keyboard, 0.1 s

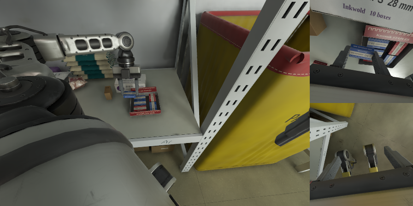R 271 192 55, 0 100 0, 69 0 -73, 110. L -116 350 410, 1 95 -30, 100 0 2, 55. Base. Head 47 46. Camera 921, 0 72 70, 100 0 0

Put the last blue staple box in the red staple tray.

L> d12 r1 w3 q1 x2
